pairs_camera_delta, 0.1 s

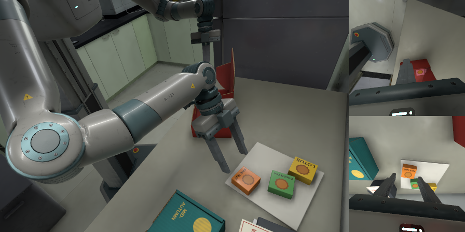R 172 124 556, 44 85 30, 74 -53 42, 73. L 157 -229 927, 11 91 39, 97 -1 -26, 0. Base. Camera 585, -18 -74 -65

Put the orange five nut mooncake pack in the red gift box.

R: position x=+12 y=+7 z=+6 rotation rx=+0.5 ry=+1.9 rz=+0.9 | L: position x=+1 y=+0 z=+1 rotation rx=+0.0 ry=+0.0 rz=+0.0 grip=+1 | base forward=+0 left=+0 turn_left=+0.0
